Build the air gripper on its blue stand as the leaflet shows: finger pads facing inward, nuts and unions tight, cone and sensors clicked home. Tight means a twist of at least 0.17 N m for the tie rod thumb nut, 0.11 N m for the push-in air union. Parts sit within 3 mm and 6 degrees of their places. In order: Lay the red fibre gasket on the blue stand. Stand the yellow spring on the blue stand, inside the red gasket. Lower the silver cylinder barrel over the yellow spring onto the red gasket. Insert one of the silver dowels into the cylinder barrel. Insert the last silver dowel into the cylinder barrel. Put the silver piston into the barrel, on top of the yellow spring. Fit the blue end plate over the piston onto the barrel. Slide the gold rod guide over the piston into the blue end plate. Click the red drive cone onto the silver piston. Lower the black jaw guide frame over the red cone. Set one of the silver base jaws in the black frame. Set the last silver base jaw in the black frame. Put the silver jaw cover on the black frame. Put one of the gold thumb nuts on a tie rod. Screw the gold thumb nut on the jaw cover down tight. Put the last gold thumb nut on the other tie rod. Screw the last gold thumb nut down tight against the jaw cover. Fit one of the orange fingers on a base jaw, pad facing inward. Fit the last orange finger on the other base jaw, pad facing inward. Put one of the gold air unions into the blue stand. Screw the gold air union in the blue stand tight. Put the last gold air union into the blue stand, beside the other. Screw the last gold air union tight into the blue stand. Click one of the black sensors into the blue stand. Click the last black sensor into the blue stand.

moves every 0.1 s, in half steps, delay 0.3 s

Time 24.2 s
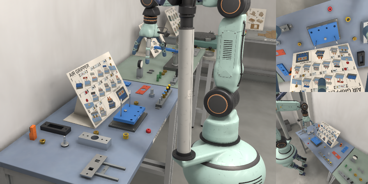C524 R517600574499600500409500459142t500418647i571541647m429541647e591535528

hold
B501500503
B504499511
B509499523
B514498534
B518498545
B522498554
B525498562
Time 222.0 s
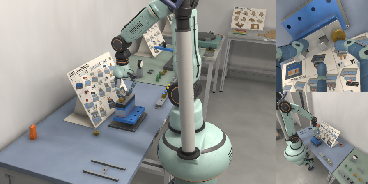C524 R489650581503600507401504484051t500466646i528517647m471517647e547535542

R471508492
R472500498i499504501
R471500510i498507501
R475500522i495508501
R484496529i491508500
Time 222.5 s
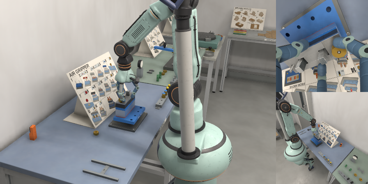C524 R490655578503600506401504484052t500466646i532511646m471517647e546536543

R496480524i486504499
R511468511i486498498
R537478489i490495498
R555498476i499496499
R533518482i503497500
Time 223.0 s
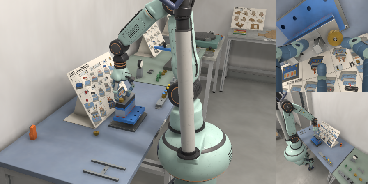C524 R485653582503600506401504484056t500466646i533524648m471517647e542536545

R498530494i504498500
R478522495
R471508492
R472502498i501505501
R471500510i501506502
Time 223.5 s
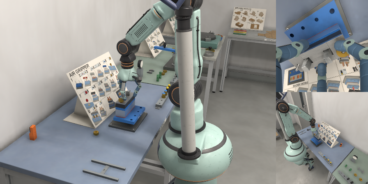C524 R493654579502600507401503484051t500466646i528516646m471517647e548535542

R473500522i499509502
R482496529i494509501
R494480524i487507500
R507468512i482503498
R534476494i478499497
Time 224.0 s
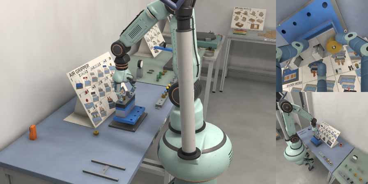C524 R487655579503600506401504483058t500466646i542512647m471517647e543536545

R555498480i485496497
R535518484i498497500
R500530494i504497501
R478522493i506497501
R469510492i505502501
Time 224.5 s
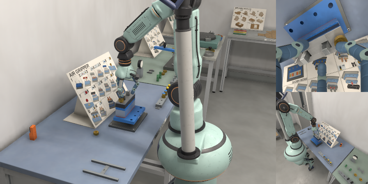C524 R492651580502600507401503484051t500466646i524521646m471517647e550535541

R470502498i503506501
R470500508i503507501
R473498522i502511502
R478494530i499515502
R485480523i494519502
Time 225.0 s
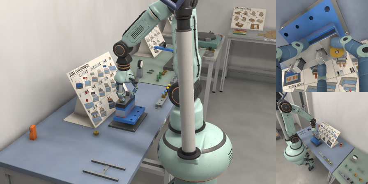C524 R489655578503600506401504483050t500466646i531507645m471517647e545536544

R491466513i487520501
R493472509i481520500
Ri479517499
R498498502i493500499
R500498498500500500500i500494500
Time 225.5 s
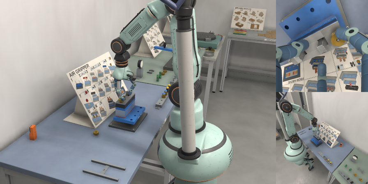C524 R487652581503600506402504482061t500466646i546508647m471517647e544536544

R506500496
R531502488i501496500
R553506478
R535518482
R500530494
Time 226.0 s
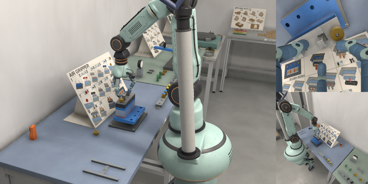C524 R487650582503600507402504483052t500466646i529519647m471517647e545536544

R478524495
R471508492
R472500498
R471498510i499504501
R473498522i498507501
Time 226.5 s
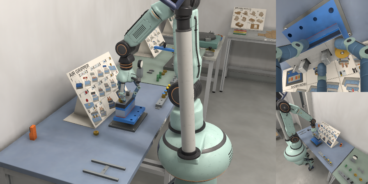C524 R491655578503600506402504483052t500466646i531514646m471517647e547535543

R480494529i494512501
R487480523i489515501
R499466512i483517500
R524474496i477516499
R545496485i477514498
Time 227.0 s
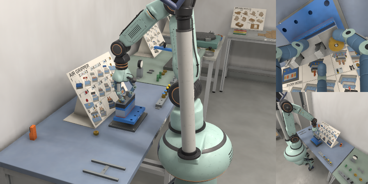C524 R487655580504600506402505482059t500466646i544504646m471517647e542536545

R533518484i496501499
R499528492i503496500
R480522493
R474516494i506499504
R472514500i508504506
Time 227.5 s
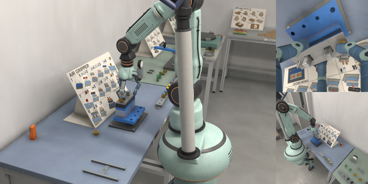C524 R494652579502600507402503483051t500466646i525521646m471517647e550535541

R471512510i511509507
R475510522i513513508
R482506529i513520509
R491492523i510525509
R497480514i505528507
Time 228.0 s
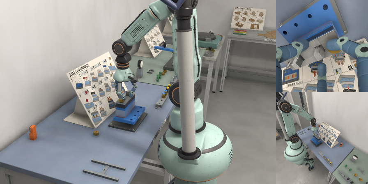C524 R488654578503600506402503483046t500466646i525501641m471517647e544536544

R500484504i505521503
R502492500i499509500
Ri493495498
Ri492491497
Rt500504501i493491498m505497500
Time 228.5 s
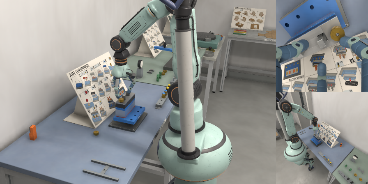C524 R486650582503600506402504483059t500466646i538524650m471517647e544536544

R499500492498494500500i494494499
R499502486498486500500t500505500i495496499
R499502478496478500500t500505500i495497500m504498500
R500504470494470500500t500503499i498498499m502499499
R500504468492468503500t500507498i492495497m509495497
